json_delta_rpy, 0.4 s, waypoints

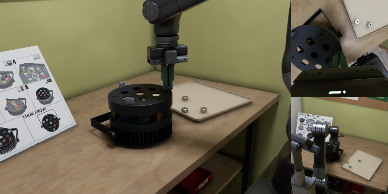R 458 30 151, 0 -1 -100, -58 -82 0, 4. Base. Camera -49 677 414, 64 -69 -34, -74 -67 -4

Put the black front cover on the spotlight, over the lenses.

{"arm": {"position": {"x": 0.5, "y": 0.7, "z": -10.1}, "rotation": {"roll": 0.2, "pitch": -0.2, "yaw": 0.1}, "grip": 0.00}, "base": {"forward": 0.0, "left": 0.2, "turn_left": 0.0}}
